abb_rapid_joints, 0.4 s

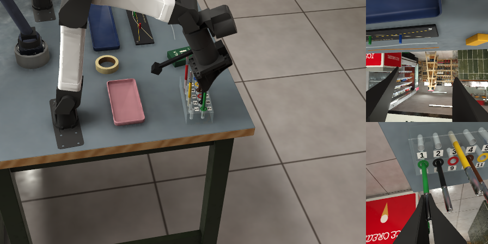R joints -14 8 97 50 85 -10, 422 -382 119, 42 -2 -91, 6 100 0, 7. L joints -21 -56 155 29 60 -33, 284 317 102, 82 -22 -53, 36 92 17, 75. Camera 21 -1374 1025, 24 68 -70, 96 -29 5
T_ROB_R: MoveAbsJ [-13.8,8.2,97.0,50.2,85.3,-9.6], vmax, fine, tool0;
T_ROB_R: g_MoveTo 6.9;
T_ROB_L: MoveAbsJ [-20.8,-55.6,154.9,28.5,60.1,-32.8], vmax, fine, tool0;
T_ROB_L: g_MoveTo 75.0;

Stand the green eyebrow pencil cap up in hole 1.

T_ROB_R: MoveAbsJ [-13.8,8.2,90.1,57.0,85.3,-9.5], vmax, fine, tool0;
T_ROB_R: g_MoveTo 0.0;
